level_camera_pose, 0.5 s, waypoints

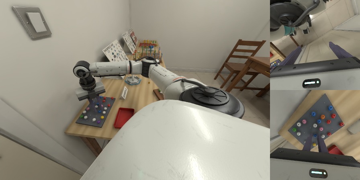R -224 442 361, 0 100 0, 86 0 51, 24. L -251 197 -269, 0 100 0, -50 0 -87, 128. Base. Head -60 39. Camera 487, 0 63 77, 100 0 0
R444611340500600500586500551024 L437549183500600500450500413128 B500500500 E500500

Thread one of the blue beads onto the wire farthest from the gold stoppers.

R445613340500600500574500567024
